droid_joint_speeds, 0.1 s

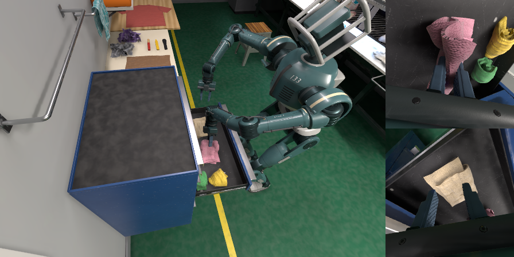R joints 83 67 -107 110 86 -54 -28, 414 -269 741, 9 25 -96, -94 35 0, 40. L joints 73 -5 -115 65 71 -89 78, 447 35 657, 10 49 -87, -1 87 49, 13. Torso joints 303. Base. Camera 712 651 1639, -15 -60 -79, -98 19 4

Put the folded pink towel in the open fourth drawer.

[0.00, 0.00, 0.00, 0.00, 0.00, 0.00, -0.01, 0.64, -0.15, -0.30, -0.03, -0.48, 0.00, -0.06, -0.14, 0.91, 0.000, 0.000, 0.000, 0.00]
